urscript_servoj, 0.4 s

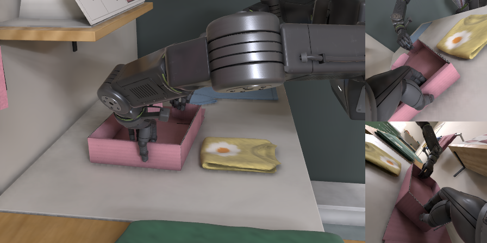R joints 94 65 -113 112 124 -23 -47, 480 -158 44, 13 28 -95, 40 86 31, 0, tips 12 32 104, 17 44 106, 4 43 105, -11 43 102, -23 40 92. L joints 100 39 -119 87 -42 49 109, 520 120 29, 1 0 -100, 7 100 0, 16, tips 13 -27 103, 18 -55 104, 3 -56 104, -11 -55 101, -23 -55 92. Torso joints 618. Base. Camera 326 925 429, 13 -92 -37, -99 -14 -1
servoj([1.6384, 1.1406, -1.9681, 1.9550, 2.1584, -0.4031, -0.8284]) # right
rq_move(255) # right
set_thumb([0.012, 0.032, 0.104]) # right
set_index([0.017, 0.044, 0.106]) # right
set_middle([0.004, 0.043, 0.105]) # right
set_ring([-0.011, 0.043, 0.102]) # right
set_little([-0.023, 0.040, 0.092]) # right
servoj([1.7535, 0.6822, -2.0854, 1.5188, -0.7391, 0.8472, 1.9017]) # left
rq_move(204) # left
set_thumb([0.013, -0.027, 0.103]) # left
set_index([0.018, -0.055, 0.104]) # left
set_middle([0.003, -0.056, 0.104]) # left
set_ring([-0.011, -0.055, 0.101]) # left
set_little([-0.023, -0.055, 0.092]) # left
set_torso([0.618])
set_base([0.000, 0.000, 0.0000])

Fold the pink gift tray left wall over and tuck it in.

servoj([1.6308, 1.1415, -1.9596, 1.9526, 2.1699, -0.4044, -0.8416]) # right
set_thumb([0.013, 0.051, 0.097]) # right
set_index([0.016, 0.033, 0.103]) # right
set_middle([0.004, 0.041, 0.104]) # right
set_ring([-0.011, 0.042, 0.102]) # right
servoj([1.6891, 0.7115, -2.0395, 1.4930, -0.6874, 0.8520, 1.8294]) # left
rq_move(252) # left
set_thumb([0.018, -0.060, 0.085]) # left
set_index([0.017, -0.037, 0.098]) # left
set_middle([0.003, -0.048, 0.101]) # left
set_ring([-0.010, -0.052, 0.101]) # left
set_torso([0.617])
set_base([0.000, 0.000, -0.0001])
